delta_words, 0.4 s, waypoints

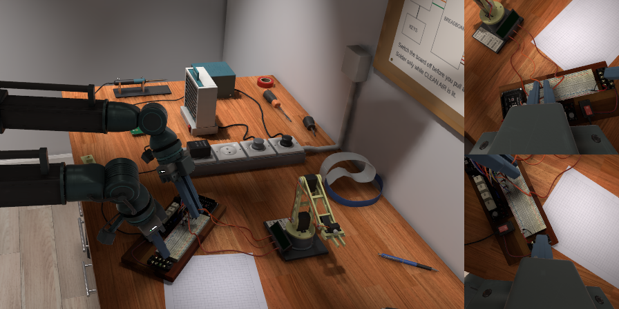R -76 811 864, 32 92 23, 60 0 -80, 0. L -14 797 992, 46 86 -23, -53 5 -85, 7. Camera 1619, 5 54 84, 100 -9 0

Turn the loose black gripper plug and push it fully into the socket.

R right 1 down 7 away 1 tipnear 3 tipleft 4 open 2 L down 9 tipaway 2 cw 1 tipleft 4 close 7
